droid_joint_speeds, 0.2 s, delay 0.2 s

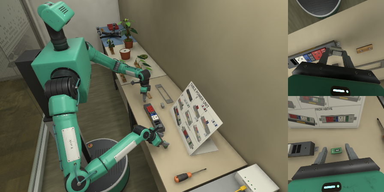R joints 2 45 -26 114 -158 51 28, 556 -292 80, 69 17 -70, 24 -97 0, 60. L joints 40 28 -57 106 50 -104 40, 503 119 108, -2 1 -100, 35 94 0, 43. Torso joints 735. Base. Camera 362 -911 942, 10 78 -62, 99 -16 -4

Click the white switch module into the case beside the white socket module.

[0.00, 0.00, 0.00, 0.00, 0.00, 0.00, 0.00, 0.45, 0.35, -0.55, -0.35, -0.58, 0.07, 0.14, -1.08, 0.69, 0.000, 0.000, 0.000, 0.00]
